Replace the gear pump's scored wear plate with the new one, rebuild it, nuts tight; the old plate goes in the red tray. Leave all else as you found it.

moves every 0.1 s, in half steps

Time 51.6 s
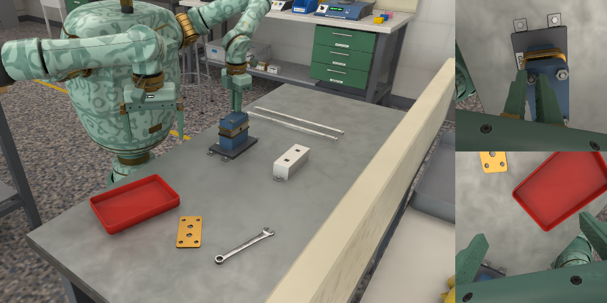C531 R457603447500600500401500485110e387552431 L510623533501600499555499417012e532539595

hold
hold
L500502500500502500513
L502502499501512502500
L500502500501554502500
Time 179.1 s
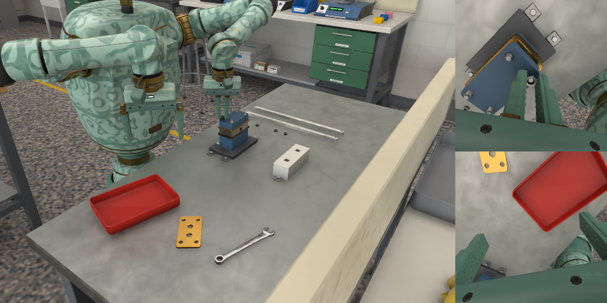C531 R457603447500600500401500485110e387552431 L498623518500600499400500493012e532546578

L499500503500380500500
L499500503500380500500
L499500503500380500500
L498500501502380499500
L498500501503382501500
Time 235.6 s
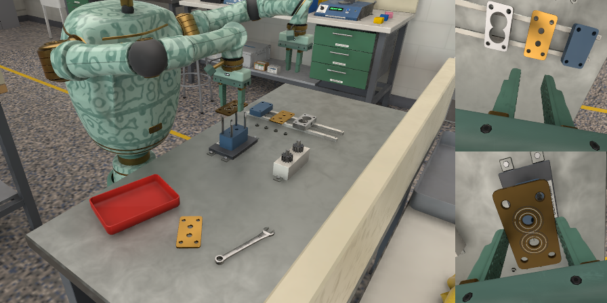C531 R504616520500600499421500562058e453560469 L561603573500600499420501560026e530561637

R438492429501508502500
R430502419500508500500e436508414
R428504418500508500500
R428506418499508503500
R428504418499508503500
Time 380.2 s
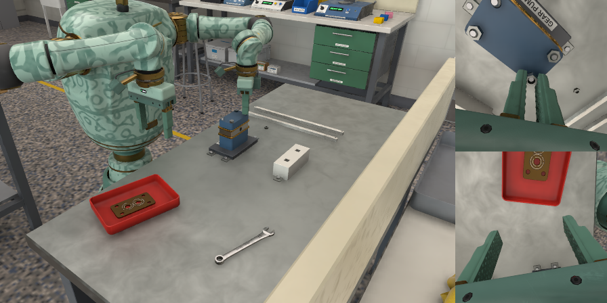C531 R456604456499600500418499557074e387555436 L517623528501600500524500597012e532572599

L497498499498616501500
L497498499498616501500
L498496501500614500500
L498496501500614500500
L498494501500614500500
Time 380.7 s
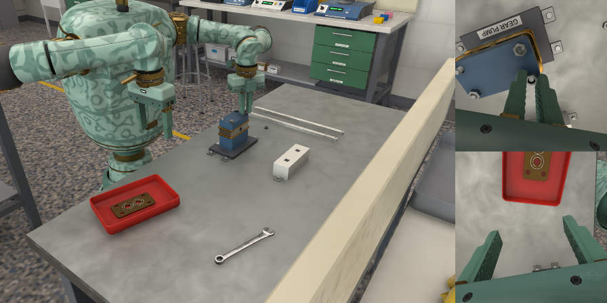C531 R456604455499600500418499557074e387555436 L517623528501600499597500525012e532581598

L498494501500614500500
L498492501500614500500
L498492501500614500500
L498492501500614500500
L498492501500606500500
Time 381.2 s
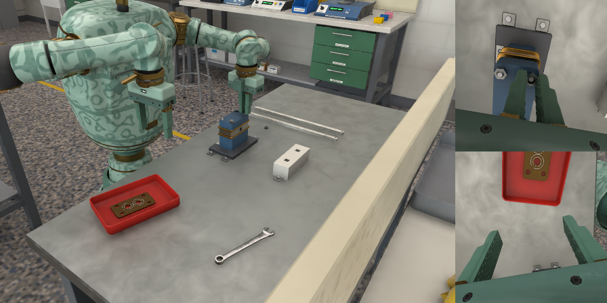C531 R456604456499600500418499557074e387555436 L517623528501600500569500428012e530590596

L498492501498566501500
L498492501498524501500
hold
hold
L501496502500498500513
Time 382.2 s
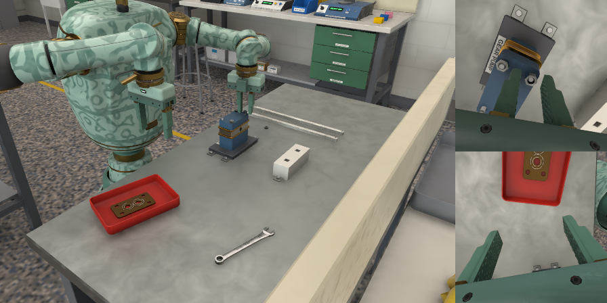C531 R456604456499600500418499557074e387555436 L517623528500600499596500471025e531587597

L498498501500380500500
L498498501500382500500
L500498500500382500500
L500498500500380500500
L498498501500380500500
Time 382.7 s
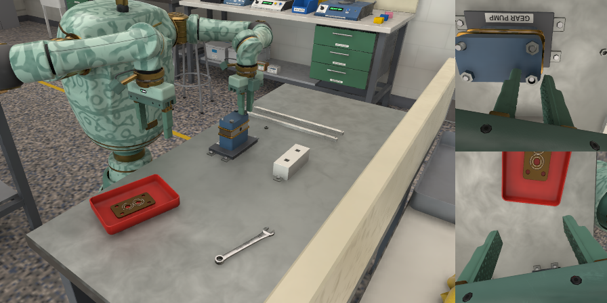C531 R456604456499600500418499557074e387555436 L517623528500600499568500574025e532576598

L498498501500380500500e501472506
L499500503500382500500
L499500503500382500500
L500498500500380500500
L500498500500380500500
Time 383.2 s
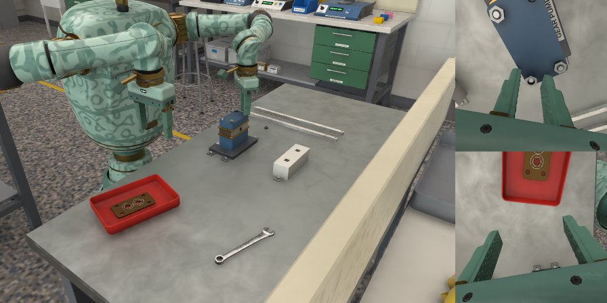C531 R456604456499600500418499557074e387555436 L517623528500600499463501593025e532568599

L500498500500382500500
L498498501500382500500
L498498501500380500500
L498498501500380500500
L498498501501380502500
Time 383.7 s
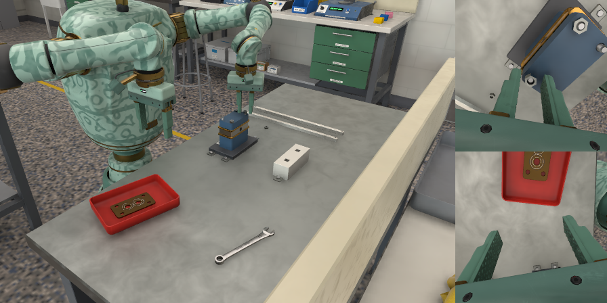C531 R456604456499600500418499557074e387555436 L517623528501600499400501508025e531558599

L498498501501382502500
L500498500500382500500
L500500500500380500500
L498500501500380500500
L498498501500380500500
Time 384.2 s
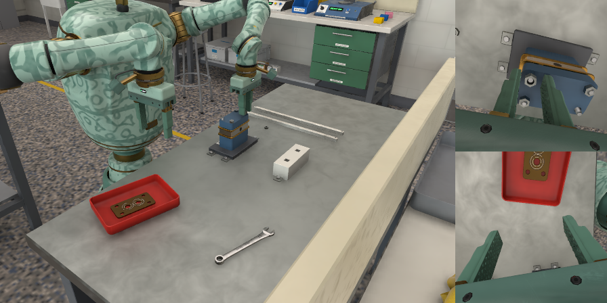C531 R456604456499600500418499557074e387555436 L517623528501600499450500414025e528548597

L498498501500382500500
L499498503500382500500
L501498502500380500500
L500498500500388500475
L500498500500430500500
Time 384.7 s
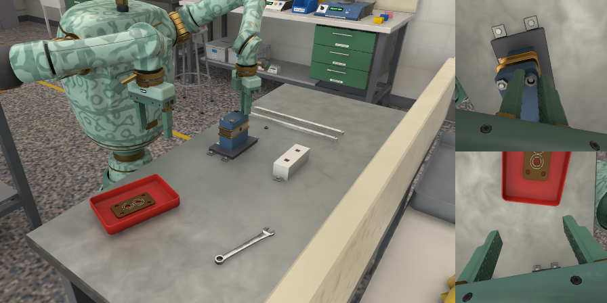C531 R456604456499600500418499557074e387555436 L517623528501600499550499413013e522537593

hold
hold
L498498501500510500500
L498498501500550500500
L498500501500594500500e516528509
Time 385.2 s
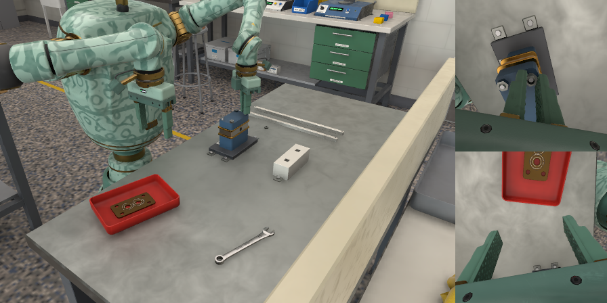C531 R456604456499600500418499557074e387555436 L517623528500600500531499405012e523538594

L498500501500616500500
L498500501500620500500
L498500501500620500500
L498500501498620501500
L497500499499620503500
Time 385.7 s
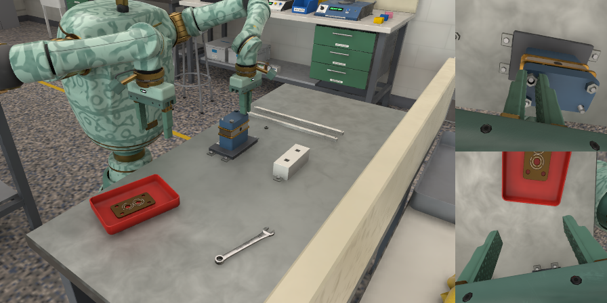C531 R456604456499600500418499557074e387555436 L517623528501600499428500431012e528548597

L497500499500620500500
L497500499500620500500
L497500499500620500500
L498500501498618501500
L498500501498620501500
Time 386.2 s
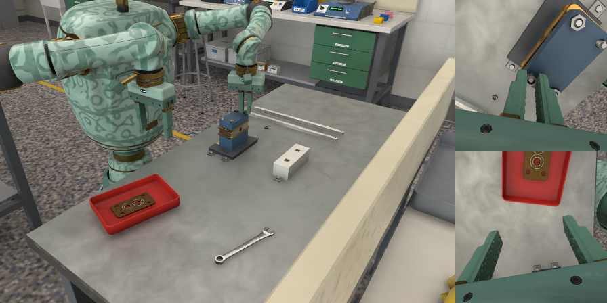C531 R456604456499600500418499557074e387555436 L517623528500600499406501535012e531559599

L498500501500620500500
L497500499500620500500
L497500499500620500500
L497500499500618500500
L498500501500618500500
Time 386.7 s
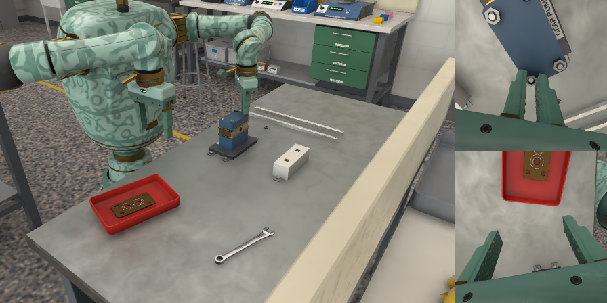C531 R456604456499600500418499557074e387555436 L517623528501600500491500600012e532569599

L498500501498620501500
L498500501498620501500
L498500501500620500500
L498500501499620498500
L498500501498620501500
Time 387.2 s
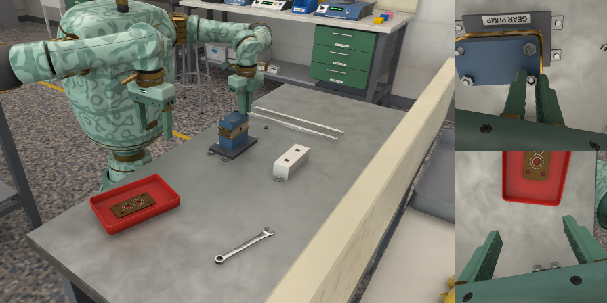C531 R456604456499600500418499557074e387555436 L517623528501600499586500551012e532578599

L498500501500620500500
L498500501500620500500
L498500501500620500500
L498500501500618500500
L498500501500618500500
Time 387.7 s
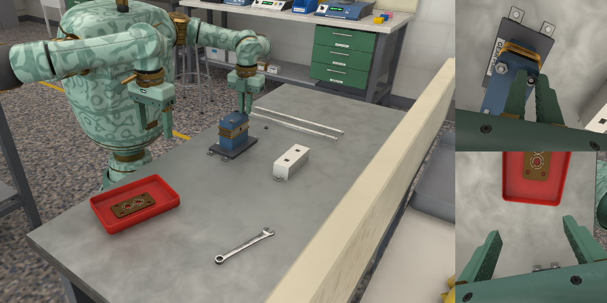C531 R456604456499600500418499557074e387555436 L517623528501600499584499445012e531588597

L498500501500612500500e489538488
L498500501500570500500
L498500501500526500500
hold
hold
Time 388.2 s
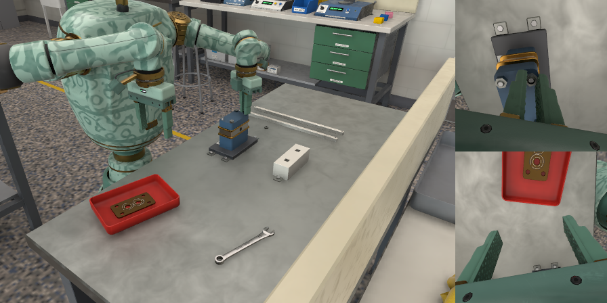C531 R456604456499600500418499557074e387555436 L517623528501600499553499415012e529593596

L498500501500496500513
L498500501500488500500
L500498500500448500500
L500498500500404500500
L500498500500384500500
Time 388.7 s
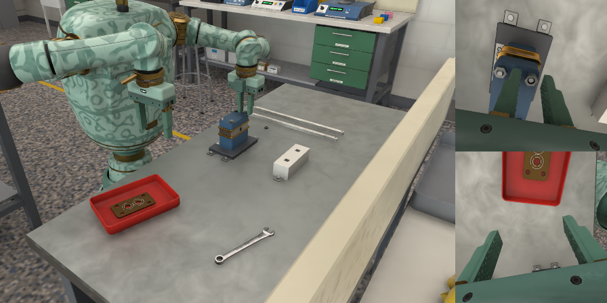C531 R456604456499600500418499557074e387555436 L517623528501600500587499450025e530589596

L498498501498380501500e507468510
L498498501498380501500
L501498502500382500500
L500498500500380500500
L498498501500380500500
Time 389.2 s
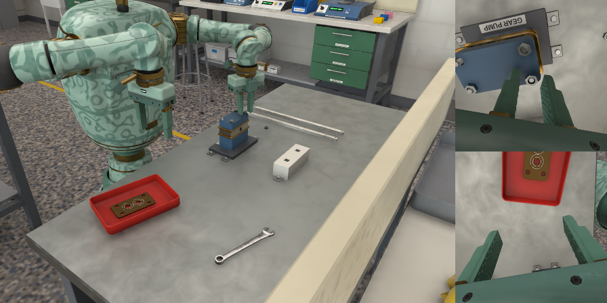C531 R456604456499600500418499557074e387555436 L517623528500600499582500557025e532579598

L498498501500382500500
L500498500500382500500
L500500500500380500500
L498500501500380500500
L498498501500380500500
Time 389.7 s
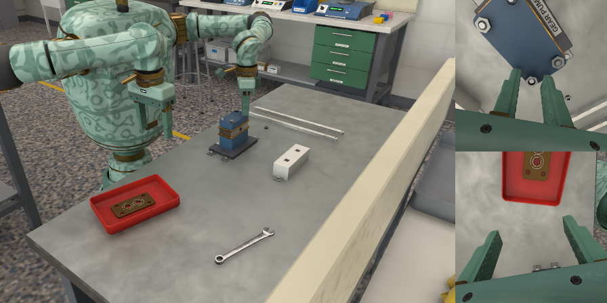C531 R456604456499600500418499557074e387555436 L517623528501600499485501599025e532569599

L498498501500380500500
L498498501500380500500
L498498501500382500500
L500498500500382500500
L500500500500380500500
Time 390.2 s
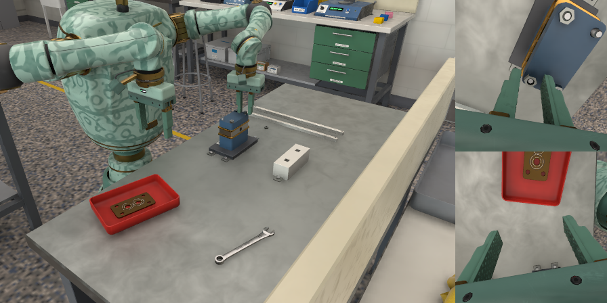C531 R456604456499600500418499557074e387555436 L517623528501600499405501530025e531559598

L498498501500380500500
L498498501500382500500
L499498503500382500500
L501498502500380500500
L500498500500380500500
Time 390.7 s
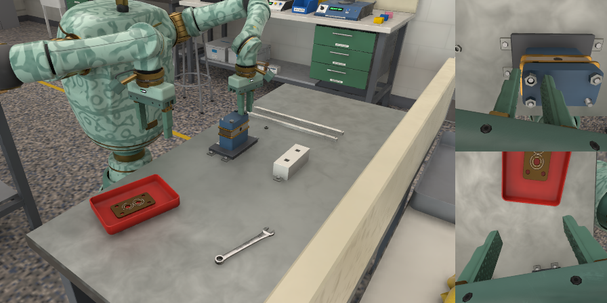C531 R456604456499600500418499557074e387555436 L517623528501600500432500427025e528549597

L500498500500380500500
L498498501500380500500
L498498501500382500500
L498500501500382500500
L500500500499388498475
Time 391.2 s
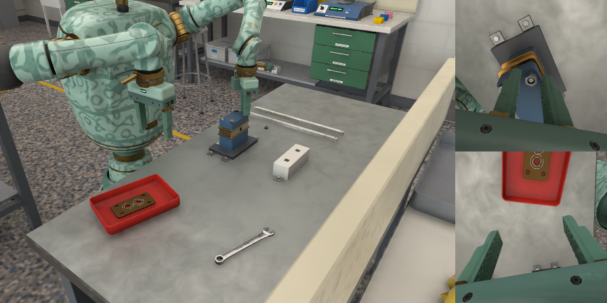C531 R456604456499600500418499557074e387555436 L517623528500600500535500406025e523538593

L500498500499430498500
L498498501500476500500
hold
L498498501500510500500
L498498501500550500500
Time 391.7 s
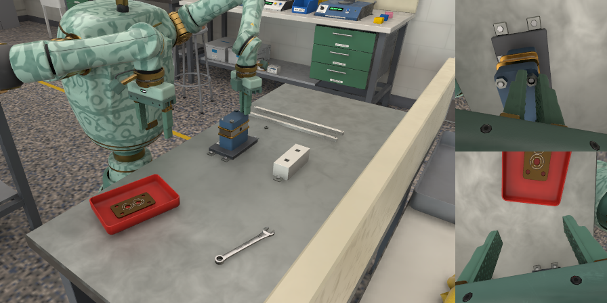C531 R456604456499600500418499557074e387555436 L517623528501600500547499412012e521536592

L498498501498594501500
L498498501498616501500
L498498501500620500500
L500498500500620500500
L500498500500620500500
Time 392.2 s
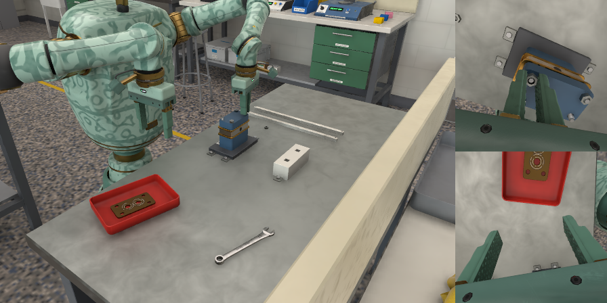C531 R456604456499600500418499557074e387555436 L517624528501600500445500417012e527546596

L499498498498620501500
L499498498498620501500
L499498498500618500500
L497498499500618500500
L497498499498620501500
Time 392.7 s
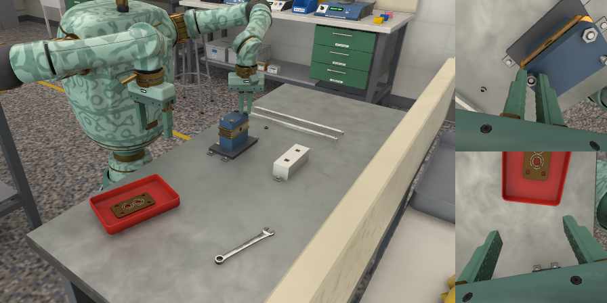C531 R456604456499600500418499557074e387555436 L517624528501600500401501513012e530557598

L497498499498620501500
L497498499500620500500
L497498499500620500500
L497498499498620501500
L497498499498620501500
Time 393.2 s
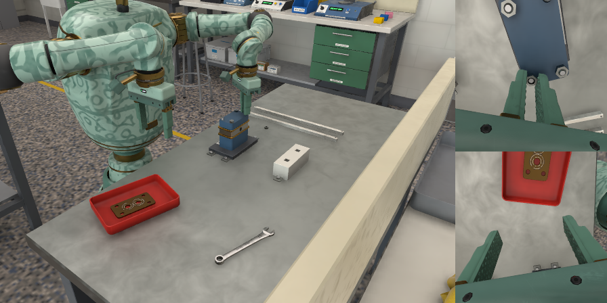C531 R456604456499600500418499557074e387555436 L517624528500600499469501595012e532567599

L497498499497620499500
L497498499499620498500
L497498499500620500500
L497498499500620500500
L497498499500620500500
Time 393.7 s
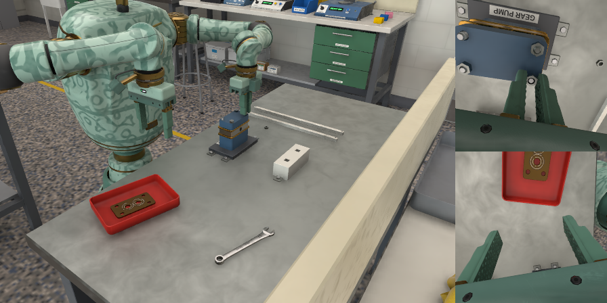C531 R456604456499600500418499557074e387555436 L517624528501600499572500569012e532577599

L498498501500618500500
L498498501500620500500
L498498501500620500500
L498498501500620500500
L498498501500620500500
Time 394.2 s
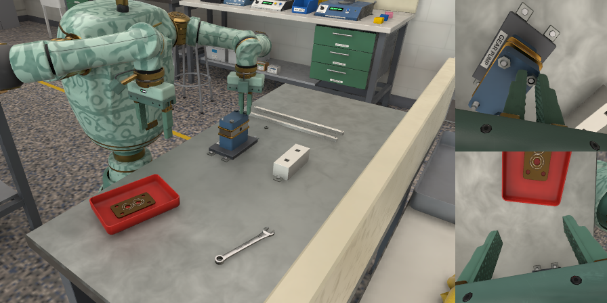C531 R456604456499600500418499557074e387555436 L517624528501600499594499465012e531586597

L498498501500620500500
L498500501501612502500e488540490
L498500501500570500500
hold
hold
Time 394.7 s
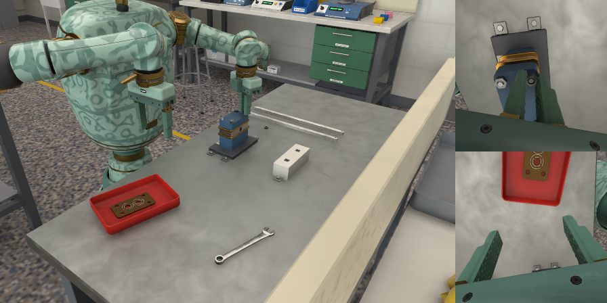C531 R456604456499600500418499557074e387555436 L517624528501600499553499415012e529593596

L500498500501500502500
hold
hold
L500498500499498498513
L500498500499488498500
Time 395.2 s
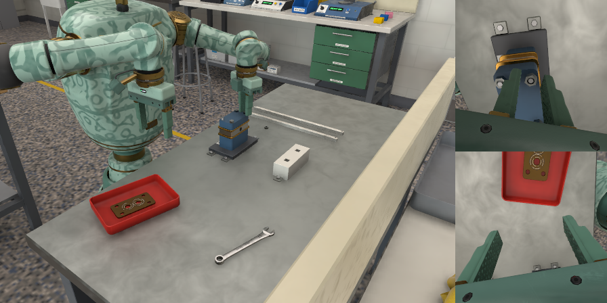C531 R456604456499600500418499557074e387555436 L517624528501600499555499416025e529593596

L498498501500448500500
L498500501500404500500
L499500503500384500500
L499498503498382501500
L498498501498380501500
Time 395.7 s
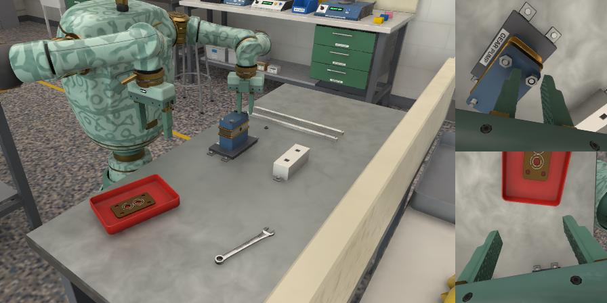C531 R456604456499600500418499557074e387555436 L517624528501600499600499493025e531585598

L500498500500380500500e505468504
L500498500500382500500
L500498500500382500500
L498498501500380500500
L498498501500380500500
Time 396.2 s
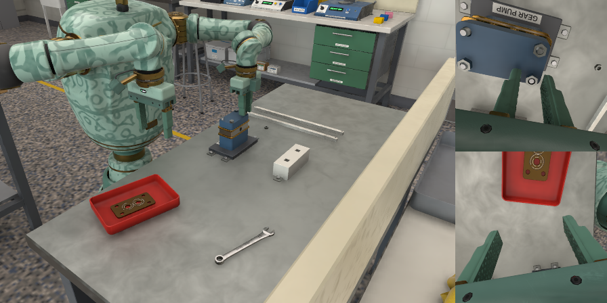C531 R456604456499600500418499557074e387555436 L517624528501600499550500587025e532575599

L498498501500382500500
L500500500500382500500
L500500500498380501500
L498498501498380501500
L498498501500382500500
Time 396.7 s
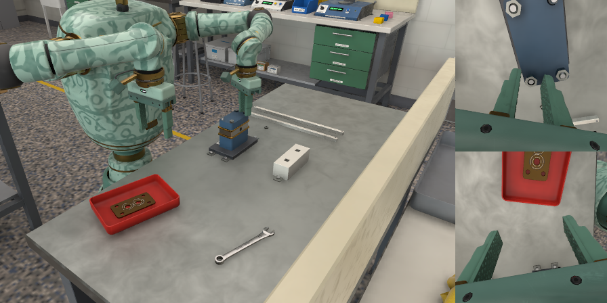C531 R456604456499600500418499557074e387555436 L517624528501600499444502583025e532566599

L498498501501382502500
L500498500501380502500
L500498500500380500500
L498498501500382500500
L498498501500382500500
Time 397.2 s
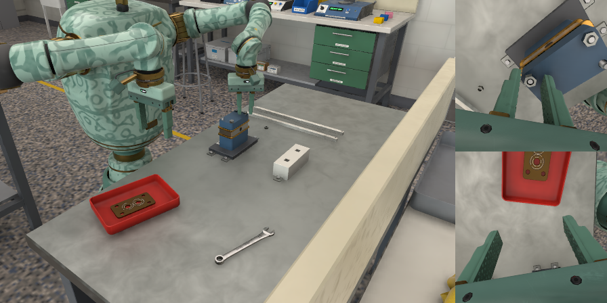C531 R456604456499600500418499557074e387555436 L517624528501600499401500486025e530556598

L498498501500380500500
L500498500500380500500
L498498501501380502500
L499498503501380502500
L499500503500382500500
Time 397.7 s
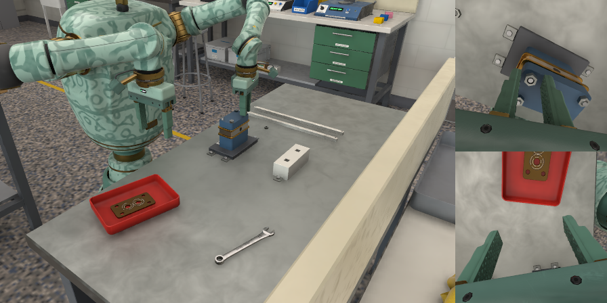C531 R456604456499600500418499557074e387555436 L517624528500600500470500405025e527546596

L498500501500382500500
L500498500500382500500
L500498500500388500475
L498498501499430498500
hold
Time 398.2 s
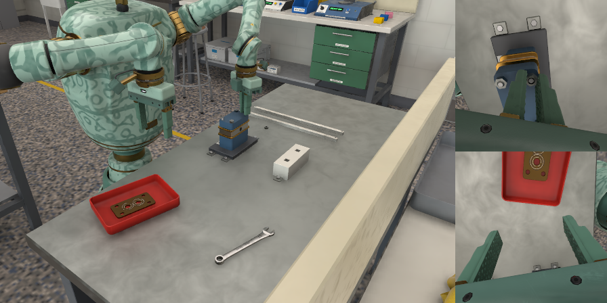C531 R456604456499600500418499557074e387555436 L517624528501600499553499415013e522536593

L498498501500496500500
L498498501501508502500
L498498501500550500500
L498498501500596500500
L498500501500616500500
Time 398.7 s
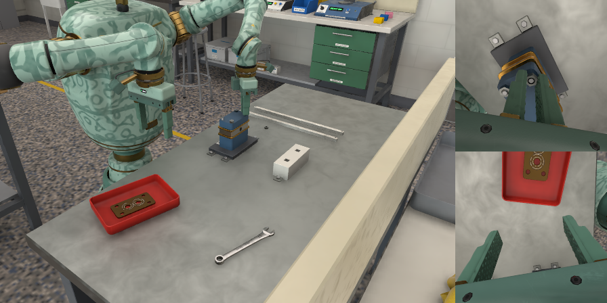C531 R456604456499600500418499557074e387555436 L517624528501600499509499400012e524540594

L498500501500620500500
L500500500501620502500
L499500498501620502500
L499500498498620501500
L499500498498620501500
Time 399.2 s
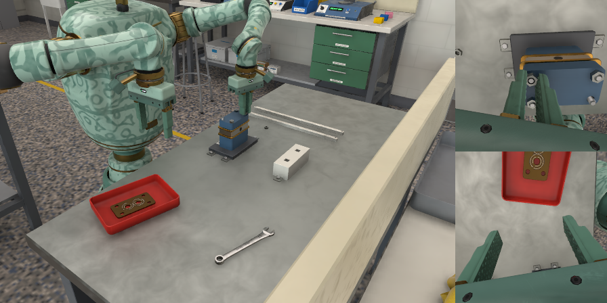C531 R456604456499600500418499557074e387555436 L517624528500600500414500449012e529551597

L499500498498620501500
L497500499498620501500
L497500499498620501500
L497500499500620500500
L497500499499620498500
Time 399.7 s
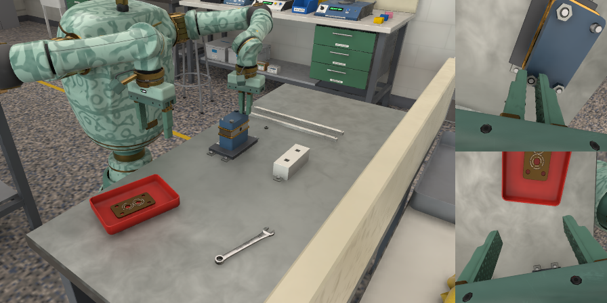C531 R456604456499600500418499557074e387555436 L517624528501600500417501555012e531562599

L497500499498620501500
L497500499498620501500
L497500499498618501500
L497500499500618500500
L497500499500620500500
